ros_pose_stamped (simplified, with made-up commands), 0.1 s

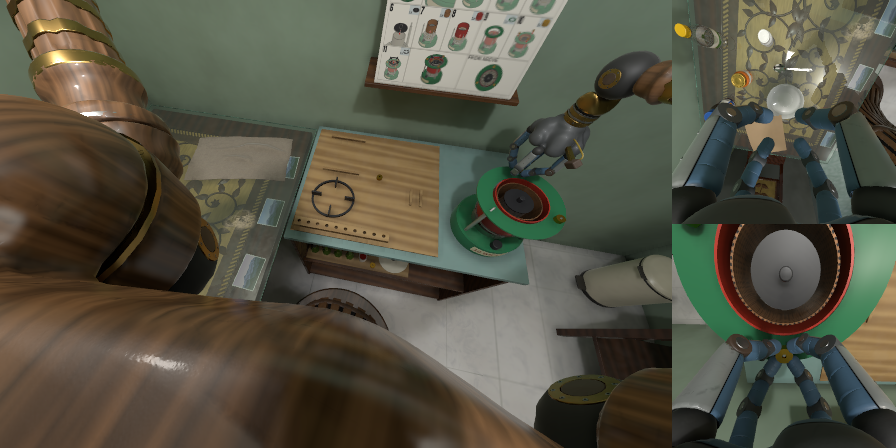R 732 -347 990, -1 0 -100, 55 83 0, 19, tips 0 -19 178, 20 -1 178, 0 19 178, -19 0 178. L -8 731 1212, 0 1 -100, 93 -37 0, 50, tips 0 35 179, 35 0 178, 0 -34 179, -35 0 179. Base. Camera 93 23 1556, 39 16 -91, 37 -93 0
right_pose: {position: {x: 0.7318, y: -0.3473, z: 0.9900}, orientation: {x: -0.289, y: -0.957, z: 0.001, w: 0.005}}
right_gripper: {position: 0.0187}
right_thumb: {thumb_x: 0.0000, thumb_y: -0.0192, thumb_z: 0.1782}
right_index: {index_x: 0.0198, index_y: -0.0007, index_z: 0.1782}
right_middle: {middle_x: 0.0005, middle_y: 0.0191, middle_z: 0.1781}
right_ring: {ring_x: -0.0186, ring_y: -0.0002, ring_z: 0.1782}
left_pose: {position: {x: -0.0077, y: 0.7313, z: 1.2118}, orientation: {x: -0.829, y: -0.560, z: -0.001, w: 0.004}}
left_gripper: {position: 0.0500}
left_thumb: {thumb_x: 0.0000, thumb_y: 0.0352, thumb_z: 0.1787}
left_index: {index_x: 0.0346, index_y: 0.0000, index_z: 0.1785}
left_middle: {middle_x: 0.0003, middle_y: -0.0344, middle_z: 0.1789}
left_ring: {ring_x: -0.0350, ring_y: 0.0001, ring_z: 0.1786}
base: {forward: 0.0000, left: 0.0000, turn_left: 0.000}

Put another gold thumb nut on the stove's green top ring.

right_pose: {position: {x: 0.7312, y: -0.3467, z: 0.9902}, orientation: {x: -0.485, y: -0.874, z: -0.002, w: 0.007}}
right_gripper: {position: 0.0043}
right_thumb: {thumb_x: 0.0000, thumb_y: -0.0045, thumb_z: 0.1699}
right_index: {index_x: -0.0013, index_y: -0.0005, index_z: 0.1654}
right_middle: {middle_x: 0.0008, middle_y: -0.0012, middle_z: 0.1662}
right_ring: {ring_x: 0.0017, ring_y: -0.0003, ring_z: 0.1658}
left_pose: {position: {x: -0.0078, y: 0.7312, z: 1.2114}, orientation: {x: -0.829, y: -0.560, z: -0.001, w: 0.003}}
left_gripper: {position: 0.0502}
left_index: {index_x: 0.0349, index_y: 0.0000, index_z: 0.1786}
left_middle: {middle_x: 0.0003, middle_y: -0.0346, middle_z: 0.1790}
left_ring: {ring_x: -0.0344, ring_y: 0.0006, ring_z: 0.1791}
base: {forward: -0.0001, left: -0.0001, turn_left: 0.000}
